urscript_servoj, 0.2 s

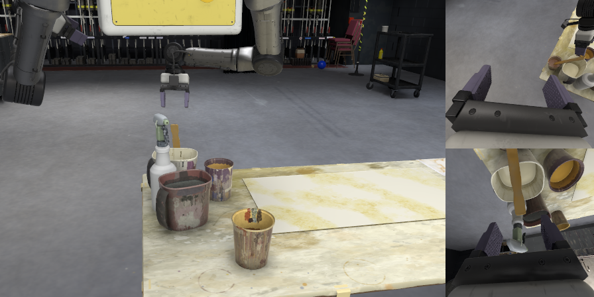R joints 40 29 -67 102 -114 95 83, 382 -92 333, -31 11 -95, -32 -95 -1, 70. L joints 26 18 2 108 68 -90 118, 550 207 565, 40 -77 -50, -90 -24 -36, 94. Torso joints 660. Base. Camera -917 187 665, 88 -31 -35, -33 -94 2
servoj([0.6926, 0.5074, -1.1741, 1.7845, -1.9866, 1.6581, 1.4436]) # right
rq_move(65) # right
servoj([0.4516, 0.3190, 0.0279, 1.8784, 1.1870, -1.5693, 2.0566]) # left
rq_move(0) # left
set_torso([0.660])
set_base([0.000, 0.000, 0.0000])

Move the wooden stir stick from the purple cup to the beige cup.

halt
